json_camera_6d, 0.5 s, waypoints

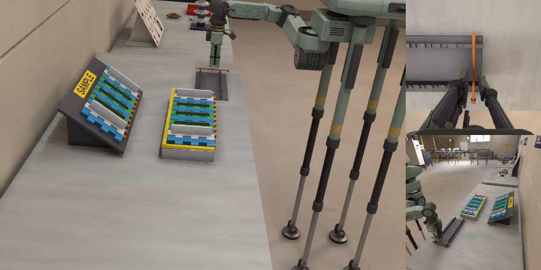R 52 -329 2137, -7 88 46, 1 -47 89, 18. Base. Camera 769, 7 -88 -47
{"arm": {"position": [0.052, -0.329, 2.137], "rotation": [-0.997, -0.069, -0.024, 0.011, -0.465, 0.885], "gripper": 0.018}, "base": [0.000, 0.000, 0.000]}

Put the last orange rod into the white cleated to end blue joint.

{"arm": {"position": [0.049, -0.300, 2.153], "rotation": [-0.997, -0.072, -0.024, 0.012, -0.468, 0.884], "gripper": 0.018}, "base": [0.000, 0.000, 0.000]}
